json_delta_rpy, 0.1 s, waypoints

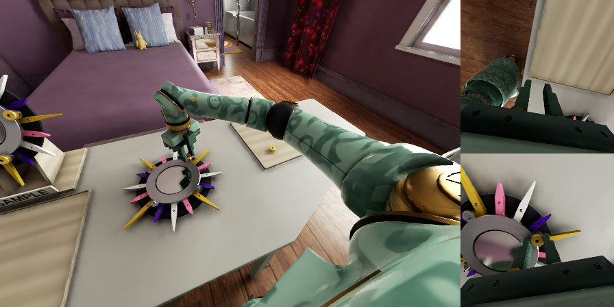R 613 -167 50, 0 -1 -100, 31 -95 1, 24. L 414 276 163, -1 0 -100, 96 -27 -1, 24. Base. Head -37 46. Camera 211 -49 468, 55 -42 -72, -60 -80 0

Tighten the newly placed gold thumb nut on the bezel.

{"right": {"position": {"x": 1.5, "y": 1.4, "z": 0.1}, "rotation": {"roll": 0.3, "pitch": -0.3, "yaw": -0.4}, "grip": 0.14}, "left": {"position": {"x": 0.1, "y": -0.1, "z": 0.1}, "rotation": {"roll": 0.0, "pitch": -0.3, "yaw": 0.1}}, "head": {"pan": 0.7, "tilt": 0.0}}
